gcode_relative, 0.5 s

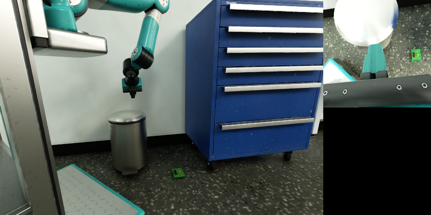R 570 4 522, 49 51 -71, 74 -67 3, 0. Camera -14 -613 636, 79 57 -22, 58 -81 -3

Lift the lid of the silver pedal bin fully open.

G91 G1 X-37.9 Y24.8 Z-91.0 A-0.7 B2.5 C3.7 S0.3
